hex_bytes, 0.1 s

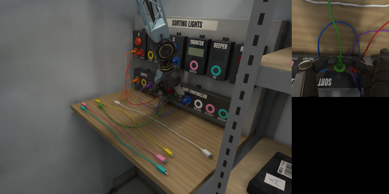R 137 371 839, 25 92 30, -70 -5 72, 9, tips 0 -18 157, 30 118 163, 0 14 159, -30 123 159. Camera 447, 1 40 92, 100 -3 0

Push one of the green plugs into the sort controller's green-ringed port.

7E47FE802800800800FFF800800800800800800800800800800800800
